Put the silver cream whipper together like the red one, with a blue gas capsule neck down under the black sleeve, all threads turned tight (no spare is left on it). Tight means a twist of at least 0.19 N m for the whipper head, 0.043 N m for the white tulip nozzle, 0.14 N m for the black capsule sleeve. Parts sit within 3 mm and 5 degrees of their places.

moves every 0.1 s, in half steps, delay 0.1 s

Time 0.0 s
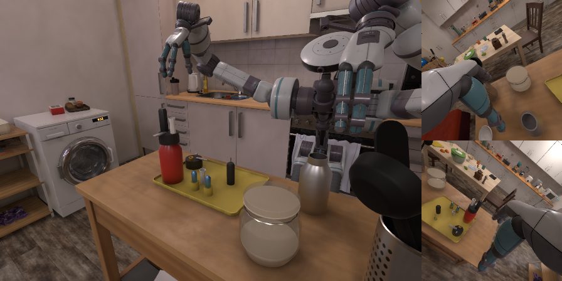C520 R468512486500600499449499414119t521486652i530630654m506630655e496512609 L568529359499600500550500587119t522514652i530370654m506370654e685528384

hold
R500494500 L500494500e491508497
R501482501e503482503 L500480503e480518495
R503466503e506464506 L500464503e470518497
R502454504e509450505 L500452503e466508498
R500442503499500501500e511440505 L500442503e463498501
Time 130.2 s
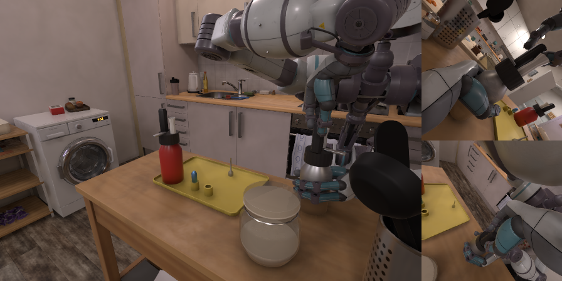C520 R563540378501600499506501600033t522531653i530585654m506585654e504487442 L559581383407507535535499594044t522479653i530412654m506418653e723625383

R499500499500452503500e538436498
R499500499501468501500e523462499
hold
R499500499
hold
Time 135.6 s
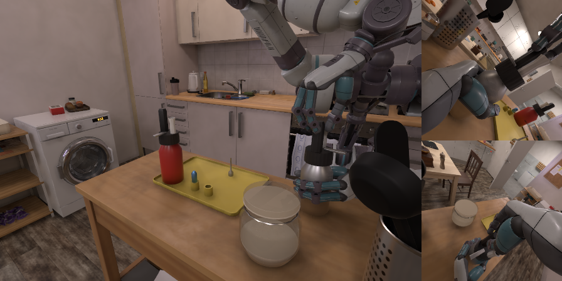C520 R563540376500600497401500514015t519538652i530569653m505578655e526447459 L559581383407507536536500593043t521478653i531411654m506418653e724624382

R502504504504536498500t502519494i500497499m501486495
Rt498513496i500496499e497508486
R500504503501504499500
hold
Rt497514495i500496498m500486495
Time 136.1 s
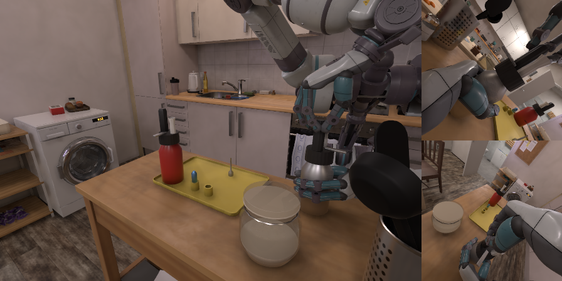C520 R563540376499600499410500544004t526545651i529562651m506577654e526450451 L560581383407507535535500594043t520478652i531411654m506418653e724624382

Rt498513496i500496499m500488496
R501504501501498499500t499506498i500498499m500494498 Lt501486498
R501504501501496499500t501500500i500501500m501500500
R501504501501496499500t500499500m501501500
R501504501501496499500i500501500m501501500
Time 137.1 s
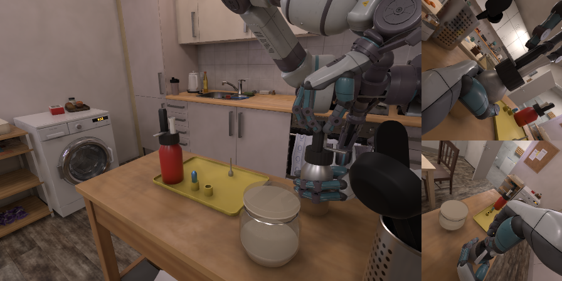C520 R564540376499600499403499525012t526541652i530566651m506581654e524451453 L559581383407507535535500594042t521477652i531411654m506418653e723625382

R503500503500414497500t495490501i500514502m500502501e441540565
R503500503500430497500t498498501i500503501m500498501
R500502503500452497500t500503501
R501502501501474499500t501503500
R503500500500490500500
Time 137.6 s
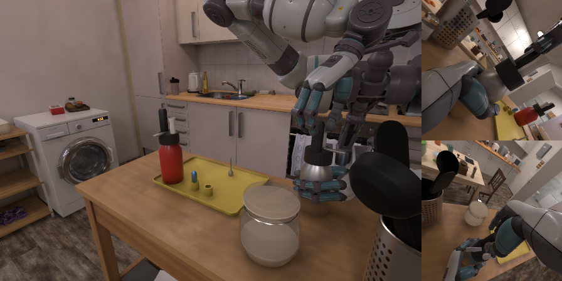C520 R564540376499600499407499464036t521529653i530586654m506585655e512459467 L559581383407508535535500593042t522477652i531411654m506418653e724624382

hold
hold
R499498504496498499500m500499499
R499494507t500503500i500497500m500495499 Lt501487499
R500494506496498499500t500504500i500496500m500495500
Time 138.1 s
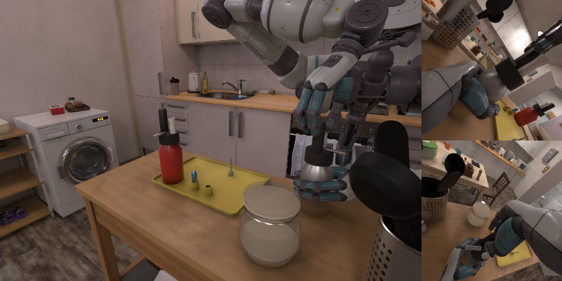C520 R565540376499600498409499459034t521531653i530585654m506585655e511460468 L559581383407507535535500594042t522477652i531411654m506418653e723624382

R501498501497502500500i500496500m500496500
R499500499500512500500t500504500i500496500m500496500
R499500499501524499500t500503500i500496500m500495500
R499500499501542499500t500503500i500496500e527480462
R497500500500556500500t500504500i500495500m499500500
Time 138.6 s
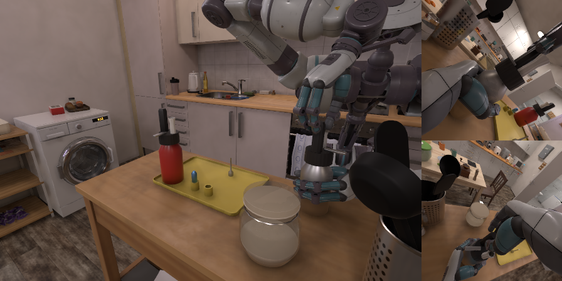C520 R564539377500600496406499467023t522536653i530579654m506578654e512458468 L559581383407507535535500593042t523477652i531411654m506418653e724624382

R499502499500552500500t500499500i500495500m500501500
R499500499500536500500t501505499i500498499m500497499
R497500500501518499500t502516496i500492497m500493498
Rt502523493i500489496m500492497
R499500501
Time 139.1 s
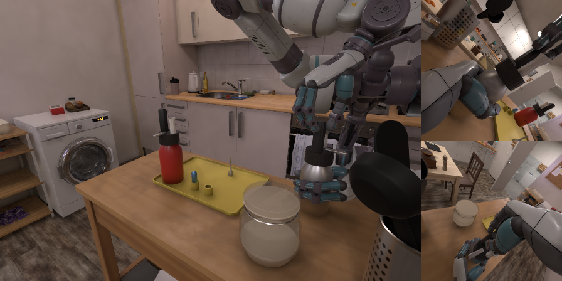C520 R564539377500600496400500502019t521537653i530575654m506577655e519453460 L559581383407507535535500593043t523477652i531411654m506418653e723625382

Rt502522493i499488496m501490497
Rt502520494
hold
R497500500500506500500m501491496
R497500500500516500500
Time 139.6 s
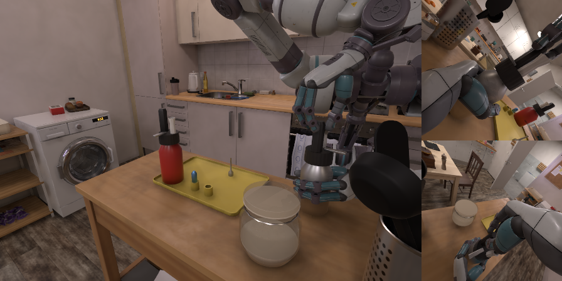C520 R564539377500600497400500502017t521538653i530574654m506576655e519453460 L559581383407507535535500594043t523477652i531411654m506418653e723625382

R500500500500522500500e509496481
R500500500500526500500t503523493i500488496m500490496
R497500500501528499500t505526491i500486495m500488495
R497500500501530499500t506529489i499485494m500487494
R497500500500528500500t508529490
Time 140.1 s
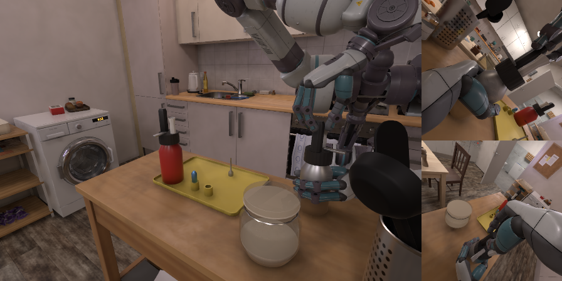C520 R564539377500600497402501521016t518538653i531573654m505577655e522452456 L559581383407507536536500593043t522477652i531411654m506418653e723624382

R499500499500526500500
R500500500501524499500t510529490i499487495e507500487
R499500501500522497500
R499500501499518499500
hold
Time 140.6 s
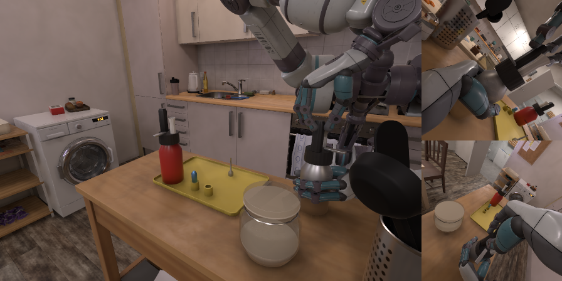C520 R564539377500600497410502543015t520539653i530571653m505578655e524451453 L559581383407507536536500593043t522478652i531411654m506418653e724624382

R500500500
hold
hold
R500500500500500500500t504515496i500494498m501492497
R500500500500498500500t499500500i500500501m500499500
R500500500500496500500t500499500i500501500m500501500
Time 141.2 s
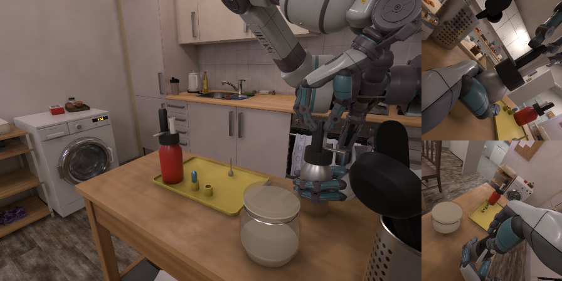C520 R563539377500600496411502545015t520539653i530571653m505578655e525451452 L559581383407507536536500593043t522477652i531411654m506418653e724624382

R499500501500494500500
R500502503500482500500t500500499i500501499m500501499
R503502506500468503500i500501500m500501500
R503500508499444504500t499496500i500505500m500505500e470514535
R502500510499426504500t500493500i499511501m500506500e453526552
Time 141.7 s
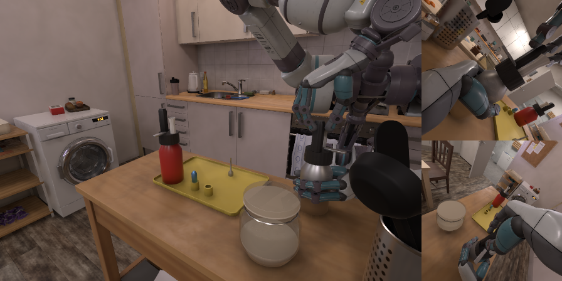C520 R564539377500600496406501533020t520536653i530573653m505580655e524451455 L559581383407507535535500594043t522478652i531411654m506418653e723625382

R500500508497432503500t501493501i499513501m501505500
R499500504499452501500t501496500m501502500
R500500500499476501500t501500500i500503500
R501502499500492500500i500499500
hold
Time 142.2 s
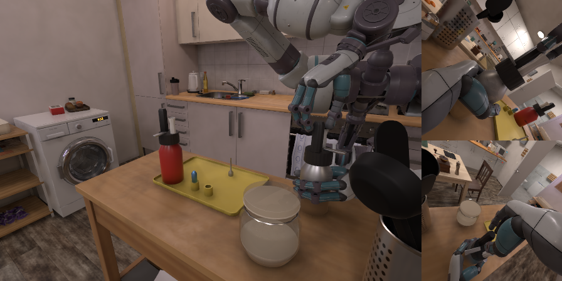C520 R564539379499600495401498486037t521529653i529587654m506586655e516455464 L559581383407507535535500594043t523478652i531411654m506418653e724625382

hold
hold
hold
R498502493501500499500t500503500i500498500m500496499
R497504489503500497500t500504500i500496500m500494499
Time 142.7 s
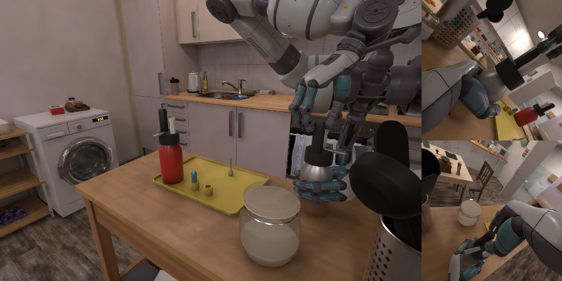C520 R564539379499600495401498486035t521530653i529585654m506586655e516456465 L559581383407507535535500594043t523478652i531411654m506418653e723625382

R497504492m500495500
R498502496501500499500t500504500i500496500m500496500
Ri500496500m500496500
Rt501500500i500496500m500495500 Lt498486498
Rt500498500i500496500m500496500
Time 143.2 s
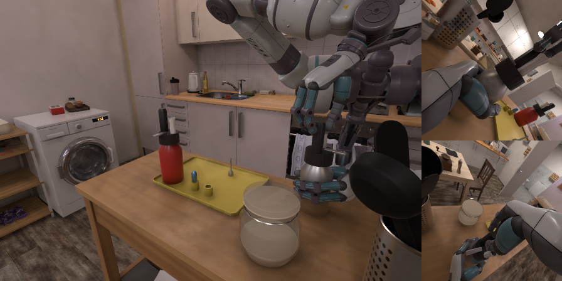C520 R564540377501600497401500485024t521535653i529580654m506578654e515456463 L559581383407507535535499594043t523478652i531411654m506418653e723625382

Ri500496500m500496500
Ri501500500m500495500
R499500501
Rt501506499i500497499m500499499
Rt502516496i499490497m500497498
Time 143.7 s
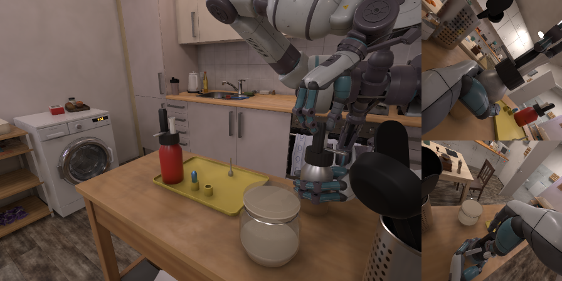C520 R564540377501600497401500485022t521533653i530578654m506572655e515456464 L559581383407507535535499594042t523477652i531411654m506418653e724625382

Rt502517496i499489497
Rt501517496i500489497m501495498
R500500500500510500500t502520495i500487496m501494497
R500500500500520500500t502521494i500486495m501493497
R500500497500524500500t502522494i499485495m500492497e515490478
R500500497500526500500
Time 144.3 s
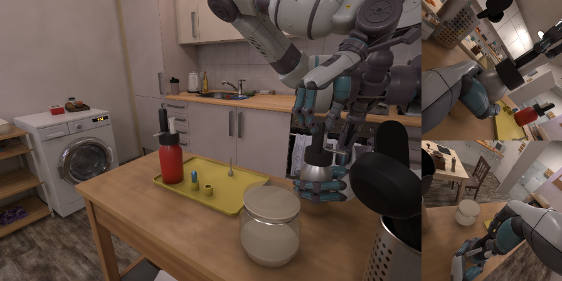C520 R564540377500600497400500494017t520537653i531575654m506573654e517455462 L559581383407507535535499593042t522477652i531411654m506418653e723625382

R499500499501528499500t505525492i499483494m500490496
R499500501501530499500t507528490i499482493m501489495
R500500500500530500500t508532489i499481493m501488495e516494477
R500500500500528500500t509531489
R499500499501528499500t510531489m501487494
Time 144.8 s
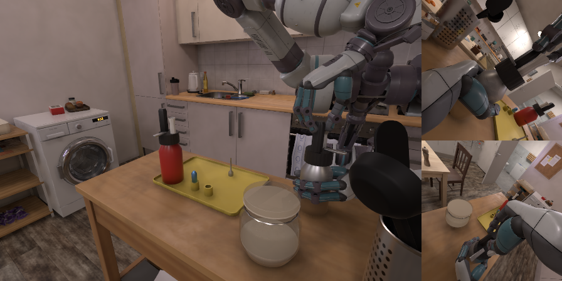C520 R564540377500600496402501520016t516537652i531573654m505573655e521453457 L559581383407507536536500593042t522477652i531411654m506418653e724624382

R499500499501524499500t512531489
R500500500500516500500
hold
Rt514532489
hold
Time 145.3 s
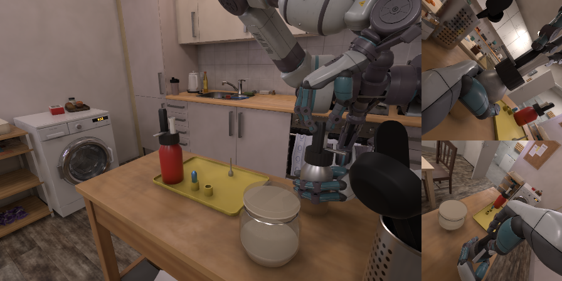C520 R564540377500600496406501533016t515537652i531572654m505573655e523451454 L559581383407507536536499593042t522477652i531411654m506418653e724624382

Rt512524493i499487495m501490496 Lt499490499i499507499
Rt504508499i499495499m500497499 Lt500497500i500503500
R500500500501500499500t499500500i500501500m500501500 L499502499t500501500i500499500
Rt500499500 Lm500499500
R500500500500500500500m500501500 Lm500498500
Rt501500500i500501500 L500500500t500499500i500499500
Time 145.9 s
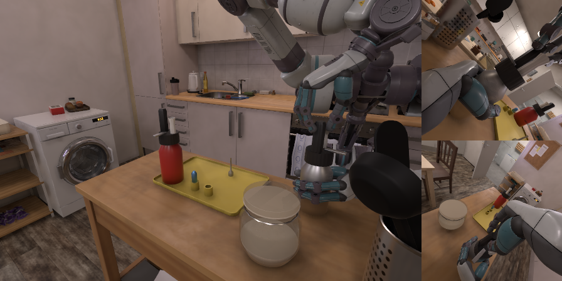C520 R564540377501600497405501533020t514534653i531574654m505575655e523451454 L559581383407507535536500593046t522480652i531409654m506417653e723625382

R500500500500498500500t501498500i500503500m500503500 L500498500t500502500i500498500m500496500
R499500501500496500500t503494500i499508500m500509500 Lt499506501i500493501m500490501
R499498501500496500500t505491500i499513500m500511500 Lt499511501i499488501m500483502
R500488500t505491500i499514500m500512499 L500498500t499513501i499484500m500482501
R500476500500496500500t504491500i499512500m501511499 Lt500512500i499482499m500484501
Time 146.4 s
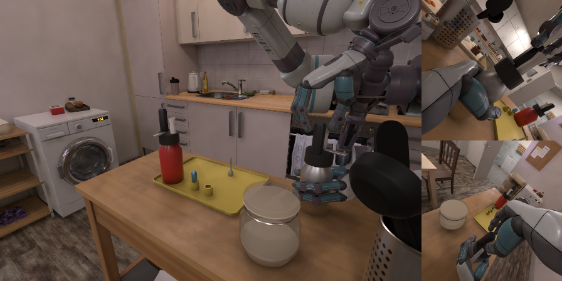C520 R564539377500600497405501530037t518527653i530585654m505585655e523451455 L559581383407507535535500594067t521488653i530399655m506403654e723625383

R500460500500488500500t502491500i500510500m501511500e496496518 L500498500t500510500i500488499m500487500
R501450501500476500500i500507500m500508500e491498530 Lt500510500i500492500m500488500
R504448504500456500500t501497500m500505500e480502544 L499498501t500510500i500494501m500489500
R509452511503438500500e469512556 Lt500509500i500494501m500491500
R515454517503424500500e458522568 Lt500504500m500494500
